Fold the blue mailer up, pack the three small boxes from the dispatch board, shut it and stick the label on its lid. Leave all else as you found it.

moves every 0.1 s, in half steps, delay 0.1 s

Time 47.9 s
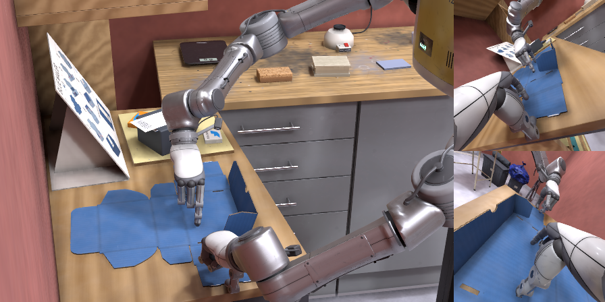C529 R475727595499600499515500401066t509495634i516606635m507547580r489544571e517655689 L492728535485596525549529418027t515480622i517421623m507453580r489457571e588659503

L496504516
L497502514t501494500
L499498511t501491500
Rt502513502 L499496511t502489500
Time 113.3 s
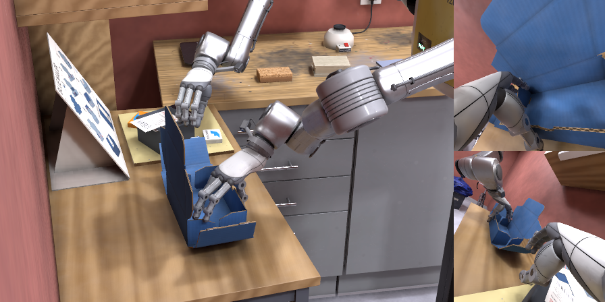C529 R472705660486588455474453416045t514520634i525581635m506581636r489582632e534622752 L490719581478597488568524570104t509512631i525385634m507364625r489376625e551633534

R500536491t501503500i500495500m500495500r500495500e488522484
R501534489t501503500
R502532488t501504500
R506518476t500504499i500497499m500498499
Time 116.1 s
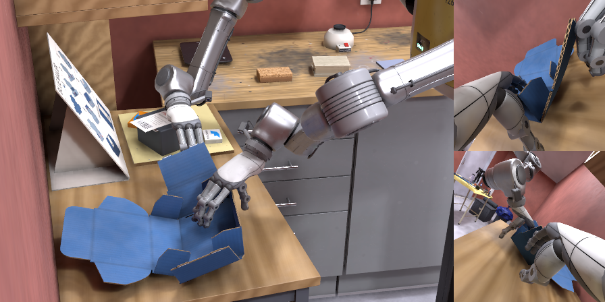C529 R475710617511588454520453414044t514521634i525582635m507581635r489582632e511623707 L491721580482598491568519570104t508518629i525379630m506379631r489378627e551633533

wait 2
L503498499
hold
L504498497
hold
R503498499
hold
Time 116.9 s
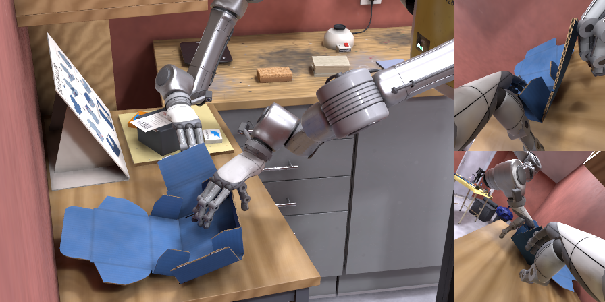C529 R475710617511588454520453414044t514521634i525582635m507581635r489582632e511623707 L491721580482598491568519570104t508518629i525379630m506379631r489378627e552633533

L503498499
R502496501 L504498497
R502482505 L506504489503508495500
R500464509t500501500i500498500m500499500r500499500 L509510480505514487500
R501452512t500503500 L509510475507518483500
R501446512t501510499i499495499m500497499r500497500 L507510474507518483500
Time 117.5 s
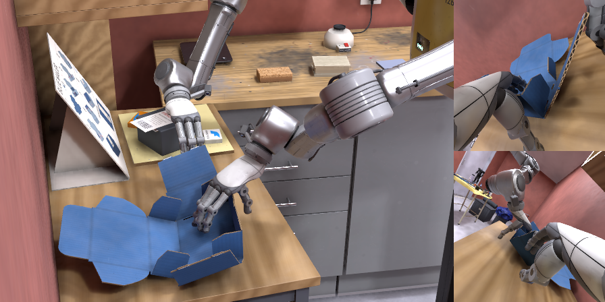C529 R474704619511588454520453414042t514522634i525580635m507580635r489581632e511619710 L492723577489599495576511564104t508518629i525379630m506379631r489378627e554631528

R502440513t501520496i499489498m500494498 L507510474507518483500
R503436511t500499500i500498500m500497500r500497500 L506510476509518484500e512482474
R502436513t499496501m500501501r500497500 L505510478508514486500
R501440512t498492502i500503501m500500501 L503512481507512488500t500500499m500501500
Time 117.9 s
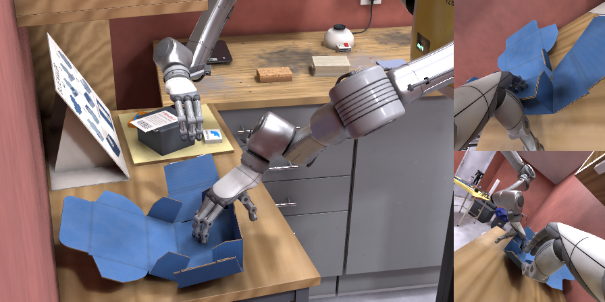C529 R474689623510588454520453414033t515527633i525576635m507577635r489577632e512609715 L493726572502600501584497554104t508518629i525379630m506379631r489378627e556627522

R492450514e500468496 L502510488505508491500
R482462520 L502508492503504495500
R481472519 L504510493504504493500
R482478516 L503514495504502493500
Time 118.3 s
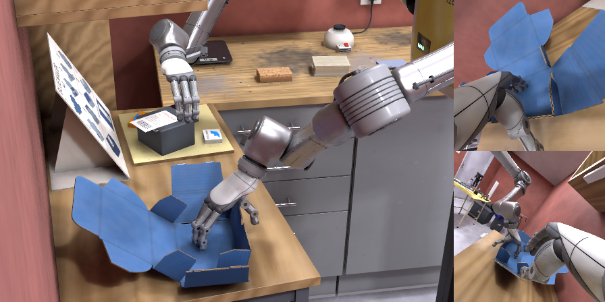C529 R471682626511588454520453414034t515526634i524576635m507576635r489576632e513603716 L493727571506600503586494550104t508518628i525379630m507379630r489378627e557626521

R489486508 L504516509506498494500
L508516527505494496500t500500501m499499502
L509514539503492495500
L508514543504492493500e481512535
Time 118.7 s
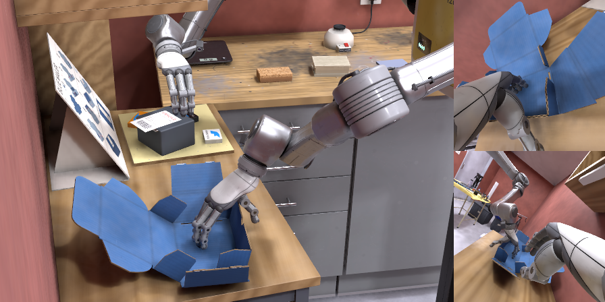C529 R469680627511588454520453414034t515526634i524576635m507576635r489576632e513602716 L494727574505600503584494554104t508519628i525379630m502372628r489378627e556628524

L509512546506494494500i500501500m504508504e481510535
L511510547506496494500m504512505
L512510545506494494500m505515506
L510510544507494492500i500502501m505517506
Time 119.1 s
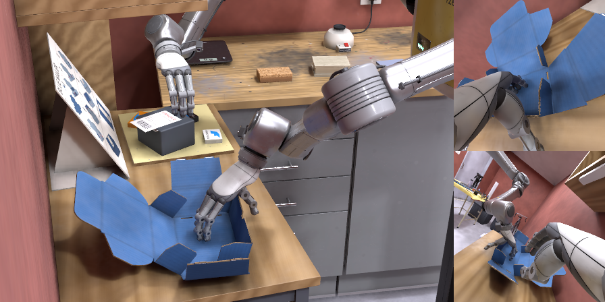C529 R469680627511588454520453414034t515526634i524576635m507576635r489576632e513602716 L494727583504600503581495559104t508519629i525379630m503369628r489378627e552630530

L510510540505496491500m506519506
L510512535504496493500m506521506
L510512524506498494500m506522505
Lt500499499m504523504
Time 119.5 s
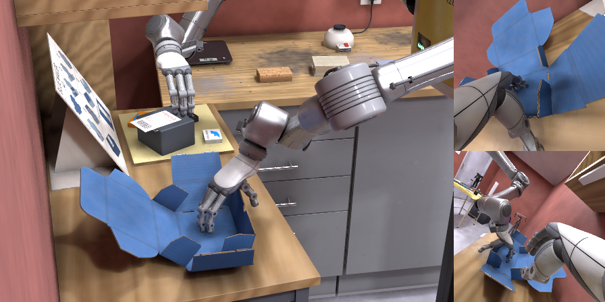C529 R469680627511588454520453414034t515526634i524576635m507576635r489576632e513602716 L495727589504600503578495562104t508519629i525380630m507374629r489378627e550631535

Lm503522504
Li500499500m502520504
Lm501518505
Lm500515504
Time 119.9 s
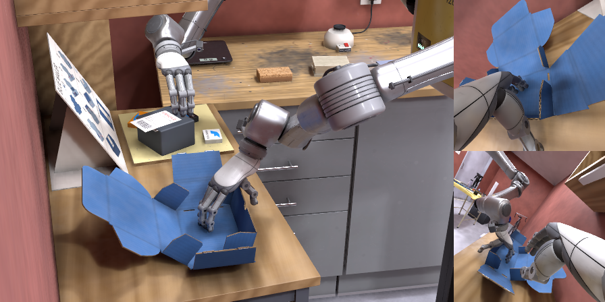C529 R469680628511588454520453414034t515526634i524576635m507576635r489576632e513602716 L495727590504600503579495561104t508518628i525379630m510383630r489378627e550631535

Lt500501500m499513504
L509512500507504492500m499512504
L513500493508514489500m499511504
L517492482509524487500t500500501m498510504e513474464
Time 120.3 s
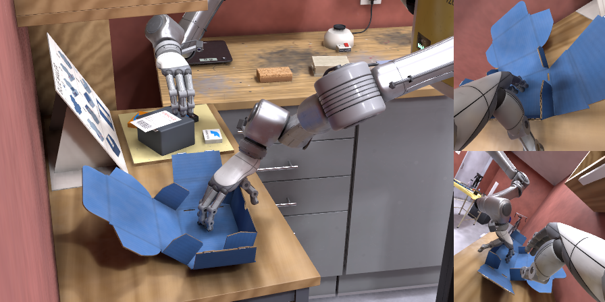C529 R469680628511588454520453414034t515526634i524576635m507576635r489576632e513602716 L495726589506600504582493557104t508519628i525379630m509384632r489378627e551630533

L517490468508532489500m498508503e519470453
L516492454507534492500m497504501e524472447
L514494444506534494500m498498500
L510496439503536495500m499494499
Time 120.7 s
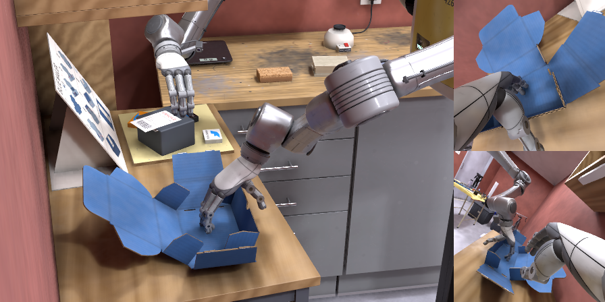C529 R469680627511588454520453414034t515526634i524576635m507576635r489576632e514602716 L498725579514599504594486532104t508518629i525379630m506390634r489378627e556623522

L507498440502536496500m500490497
L505500444501532498500m500491497
L506504455501526498500
L504506468502518501500m500497499
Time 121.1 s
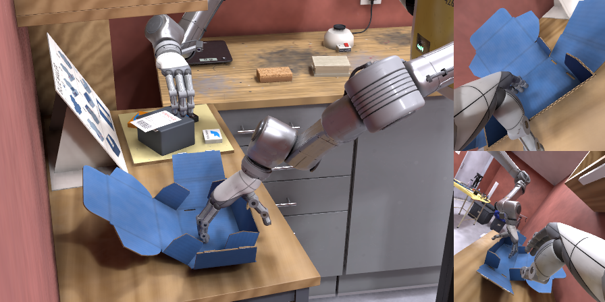C529 R469680627511588454520453414034t515526634i524576635m507576635r489576632e514602716 L499725569516599501598484511104t508518629i525379630m506381631r489378627e562620513

L503512481500510500500e505504496
L503518490501504498500e498510504
L503524495501502498500m499498500e497514505
L504528493500502496500
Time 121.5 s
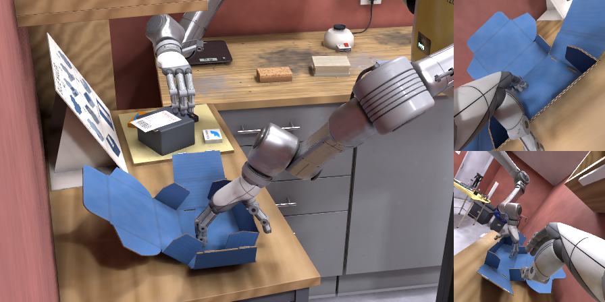C529 R470680628511588454520453414034t515526634i524576635m507576635r489576632e513602716 L498726567513599500599487505104t508518629i525379630m507381629r489378627e564621511

L506526494501500494500m499496501
hold
hold
Lm498494503
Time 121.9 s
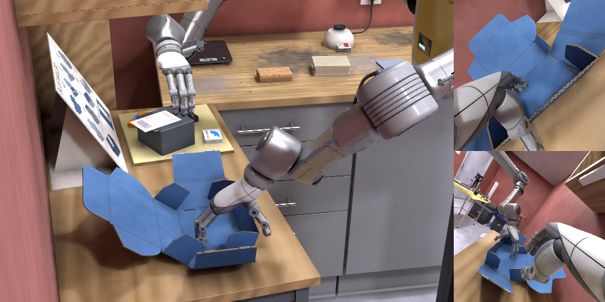C529 R469680628511588454520453414034t515526634i524576635m507576635r489576632e513602716 L498726567510599500599490504104t508519629i525379630m507382629r489378627e565622511

R499500497 Lm498493503
R495500488498500504500
R488502471495502509500 Lm498492502
R478502449490506518500e493514480 Lm498491501
R466502429488510526500e491520475 L506524494m498490501
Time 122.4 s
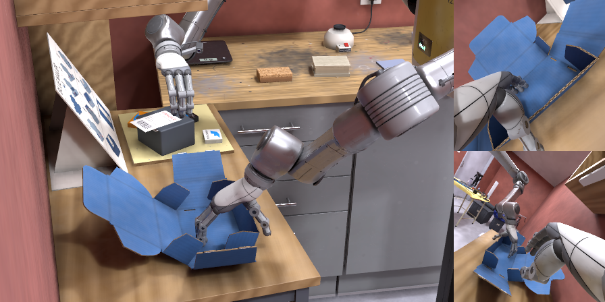C529 R467680624506587452522452415034t515526634i524576635m507576635r489576632e512604713 L498726567510600500599490504104t508518629i525379630m507382631r489378627e565622510

R458502414487514532500e490530472
R453504402487518536500e488542464 Lm498489500
R452510396491522538500e489550462 Lm498488500
R450514400498526538500e491558461 Lm498488499
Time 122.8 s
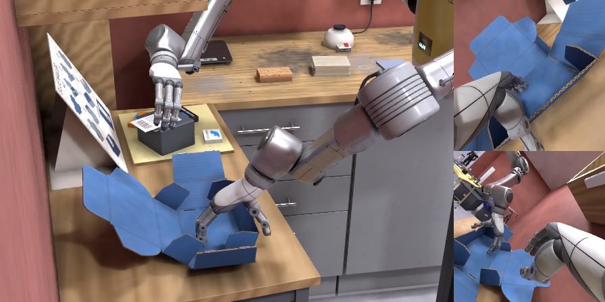C529 R457681604481581445525449417034t515526634i524576635m507576635r489576632e510612706 L498726567510600500599490504104t508518629i525379630m507382631r489378627e565622510

R453520415508530532500e494562465 Lm498487499
R457526436515530522500e498560467
R464530458522530510500e497556471 Lm498486499
R472528480529528497500e503554477 Lm498486498
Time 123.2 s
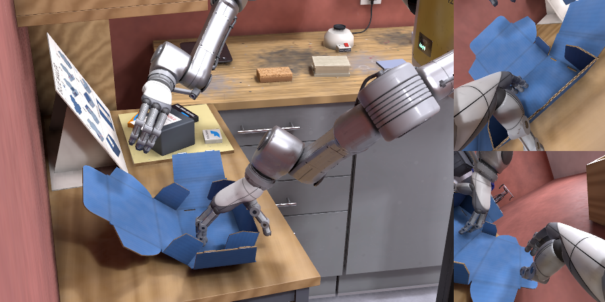C529 R445686588454580460513462409034t515526634i524576635m507576635r489576632e509623697 L499726567510600500599490504104t508518629i525379630m507382631r489378627e565622510

R489532499532522488500e505554482 Lm497485498
R501532512533516481500e504550480
R520528518532506474500e506542481
R539526516530498471500e508540481 Lm499497501
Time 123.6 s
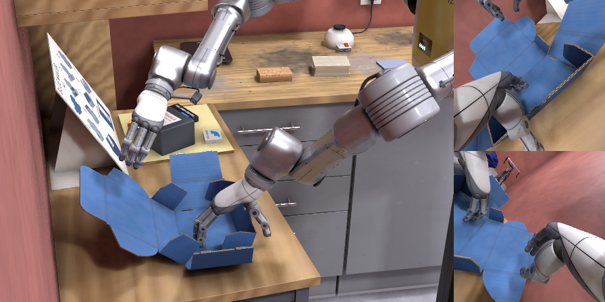C529 R445693590461590483500481402034t515526634i524576635m507576635r489576632e510633694 L498726566510600500599490504104t508518629i525379630m506370629r489378627e565623510

R550520518525492470500e507534483 Lm499502502
R557512517521486470500e506528485 Lm500505503
R555504516515484472500e504524484 Lm500507504
R551502514512484474500e504522484 Li499501500m500510505
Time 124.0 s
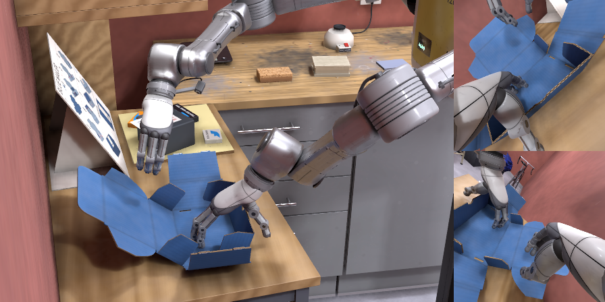C529 R458697595484599497506498400034t515526634i524576635m507576635r489576632e511639692 L498727566510600500599490505104t508519629i525378630m505366628r489378627e565623510

R542498511509486480500e502516483 Li499502500m500512505
R531498510506488485500e502510488 Lm500515505
R518496505503492490500e500506487 Lm501517505
R508498502 Lm501519505
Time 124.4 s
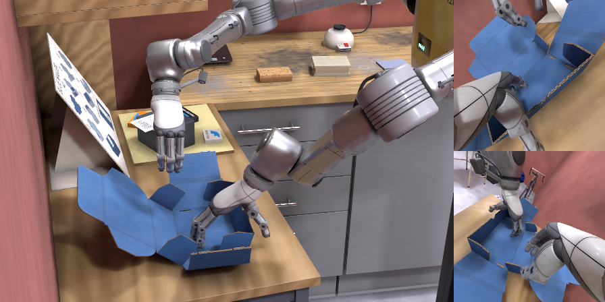C529 R465697597495600501515501401034t515526634i524576635m507576635r489576632e512642691 L498727566510600500599490505104t508518629i525380630m506368628r489378627e565623510

Lm501521506
Li500499500m501522506
Lm501523506
Lm500525506
Lm500526506
R503498499 Lm500526506
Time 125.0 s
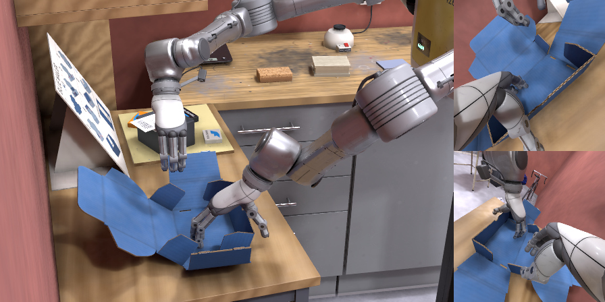C529 R465697597496600501515501401034t515526634i524576635m507576635r489576632e512642691 L497727566510600500599490505104t508518629i525380630m507372628r489378627e565622510

Lm500526506
Lm500524505
hold
hold
